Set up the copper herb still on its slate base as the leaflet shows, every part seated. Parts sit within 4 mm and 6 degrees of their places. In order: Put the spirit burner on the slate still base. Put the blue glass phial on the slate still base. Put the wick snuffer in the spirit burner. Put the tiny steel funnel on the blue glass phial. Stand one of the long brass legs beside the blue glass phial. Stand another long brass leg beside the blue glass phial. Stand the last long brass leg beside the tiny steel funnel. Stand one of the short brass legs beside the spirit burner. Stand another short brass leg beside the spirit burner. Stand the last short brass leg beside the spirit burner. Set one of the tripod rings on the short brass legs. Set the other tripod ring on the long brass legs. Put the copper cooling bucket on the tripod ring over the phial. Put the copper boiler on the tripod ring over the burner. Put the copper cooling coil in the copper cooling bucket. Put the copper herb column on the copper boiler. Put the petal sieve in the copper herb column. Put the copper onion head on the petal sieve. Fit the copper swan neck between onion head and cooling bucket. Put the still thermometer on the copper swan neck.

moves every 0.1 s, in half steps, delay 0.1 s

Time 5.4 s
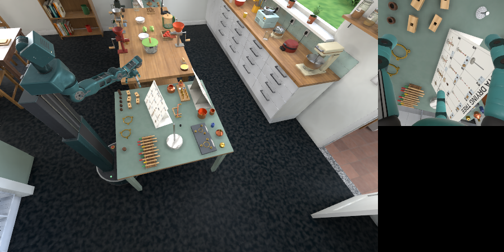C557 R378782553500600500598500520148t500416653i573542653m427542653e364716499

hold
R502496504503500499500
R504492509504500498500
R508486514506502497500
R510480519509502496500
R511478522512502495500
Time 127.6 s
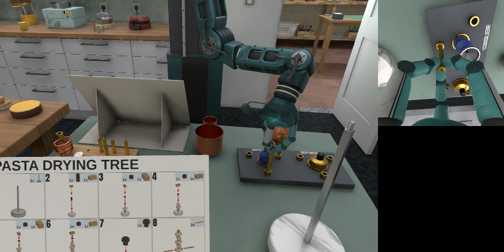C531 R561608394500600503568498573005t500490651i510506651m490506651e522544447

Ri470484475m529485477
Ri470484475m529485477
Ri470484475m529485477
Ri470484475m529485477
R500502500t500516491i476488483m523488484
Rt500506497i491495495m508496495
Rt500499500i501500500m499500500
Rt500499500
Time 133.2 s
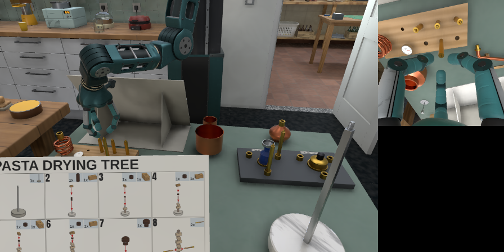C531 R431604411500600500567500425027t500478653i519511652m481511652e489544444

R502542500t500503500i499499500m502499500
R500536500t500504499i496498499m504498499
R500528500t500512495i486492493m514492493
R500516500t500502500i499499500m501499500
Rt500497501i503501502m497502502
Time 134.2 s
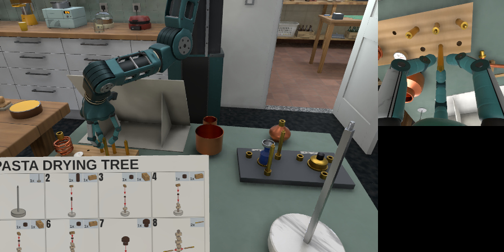C531 R431612411500600500567500426015t500484652i514508652m486508652e489544444

Rt500505500i496498500m504498500
Ri496498500m503498500
Rt500505497i494496496m507496496
Rt500514492i482490488m518489488
Rt500521487i474485480m526485479
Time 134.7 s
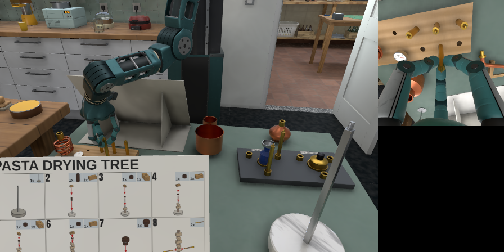C531 R431612411500600500567500426008t500488652i511506652m489506652e489544444

Rm526485480
Rt500522486i472484478m528484477
Rt500523485i472484477m528484477
hold
R500498500m529483476
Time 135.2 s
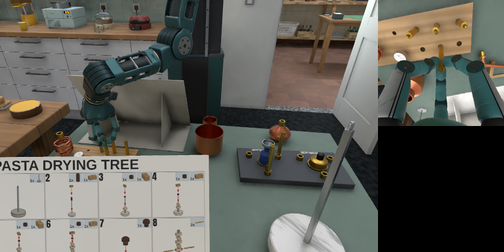C531 R431612411500600500567500426005t500490651i510506651m491505651e489544444

R500492500
R500484500
R502470496500498500500
R509458491500494500500
R524454478500484500500
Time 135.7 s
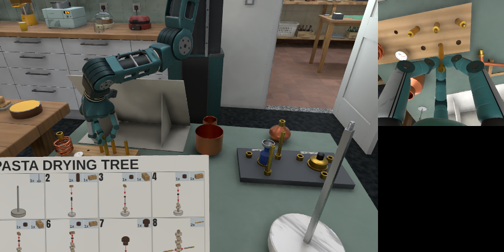C531 R432608410500600500568500427005t500490651i510506651m491505651e490544444

R542458464500474500500
R561472451500466500500
R573486446500462500500
R581494445500462500500
R583498447500462498500
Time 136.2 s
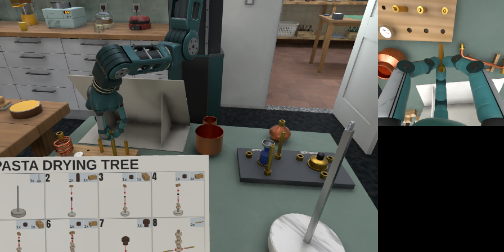C531 R445600399500600500585500447005t500490651i510506651m491505651e496545446

R587498454498460498500
R588500460498460498500
R592500464500462500500
R593500468500462500500
R595500477500462498500
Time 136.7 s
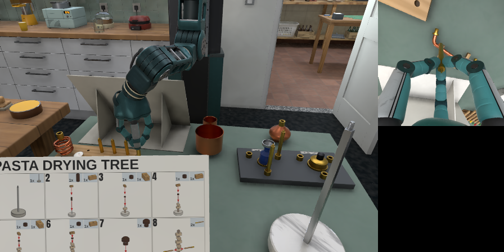C531 R468600388499600501598501478005t500490651i510506651m491505651e502546448

R596498483498460498500
R597498489498460498500
R597498495500462498500
R599500499500462498500
R598500507500462498500
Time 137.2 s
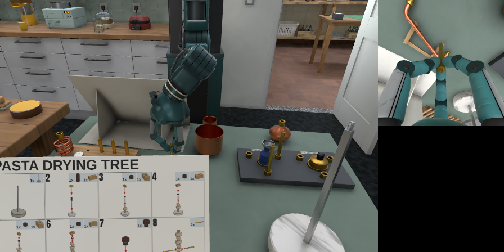C531 R495600385499600500599501516005t500490651i510506651m491505651e506547453

R597500515500462498500
R595498519500462498500
R594498527500460498500
R591498533500460498500
R589500540500462498500
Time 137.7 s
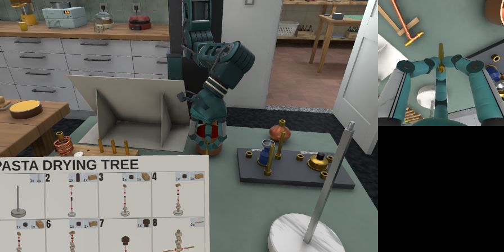C531 R519600390499600500587501549005t500490651i510506651m491505651e507547458

R586500546500462498500
R584498552500462498500
R579498557500462498500
R574500565502460498500
R568500567502462498500
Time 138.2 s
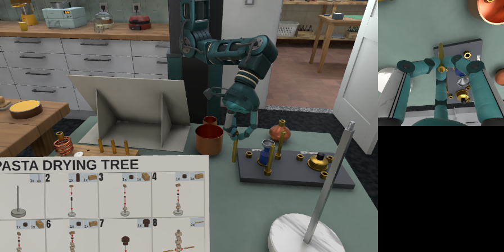C531 R538600402499600499568501573005t500490651i510506651m491505651e504547462

R558504564502466498500
R547508557500472498500
R531512539500480498500
R516512520502490498500
R505508507
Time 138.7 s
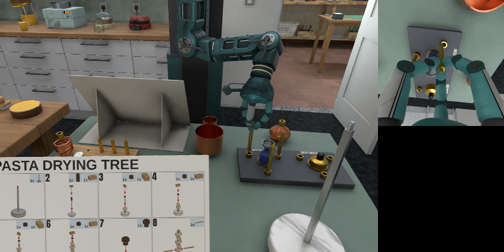C531 R550601416499600499548501588005t500490651i510506651m491505651e501547463

hold
hold
hold
R500500500
R500504500
R500508500
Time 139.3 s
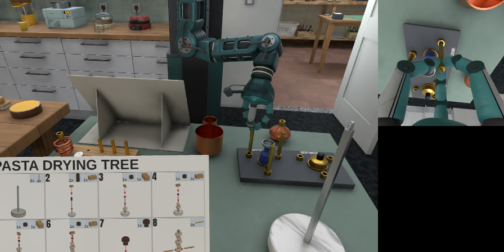C531 R551603416500600501548500588005t500490651i510506651m491505651e501547463

R500510500
R500510500i471484477m529484477
R500510500
R500510500
R500510500
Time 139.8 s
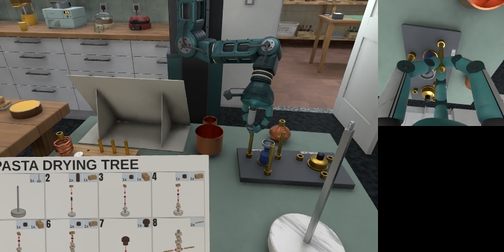C531 R551606416500600501548500588005t500490651i510506651m491505651e502547463

R500510500
R500512500
R500510500
R500508500
R500506500
